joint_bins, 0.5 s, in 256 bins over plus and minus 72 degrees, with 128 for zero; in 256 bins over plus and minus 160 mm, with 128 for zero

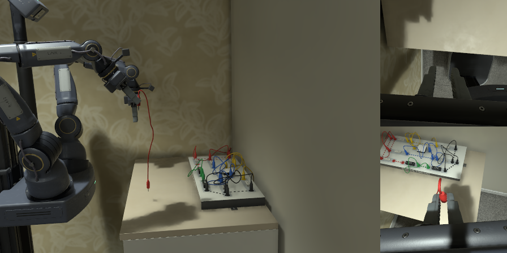R joints 10 -18 35 111 -13 53 7, 380 -129 1215, 61 19 -77, 30 -95 1, 11. L joints 7 -3 0 109 -21 72 -2, 342 322 1068, 1 0 -100, 0 -100 0, 25. Torso joints 513. Base. Camera 461 -1405 1371, 8 98 -20, 100 -9 -3

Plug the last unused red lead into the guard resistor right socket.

138 159 190 127 79 138 203 0 128 128 128 128 128 128 128 57 128 128 128 128
